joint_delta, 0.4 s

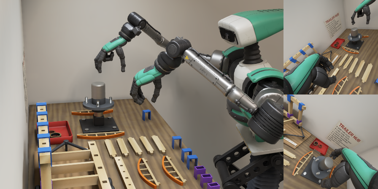R joints 105 32 -62 85 67 -91 36, 613 -102 1115, 1 1 -100, 98 21 1, 80, tips 15 -1 125, 24 94 125, 6 94 125, -10 40 65, -21 39 59. L joints 114 79 -71 112 103 -79 27, 468 263 1116, -7 -25 -97, -97 25 0, 22, tips 15 -28 125, 21 -65 126, 4 -65 125, -13 -66 122, -27 -68 109. Torso joints 194. Base. Camera 497 1538 1541, -1 -95 -31, -100 0 2

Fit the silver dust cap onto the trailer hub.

R510531533625532425582499t500500500i500500500m500500500r500500500l500500499 L500500500500499500500501t500501500i500500500m500500500r500500500l500500500 B500500500
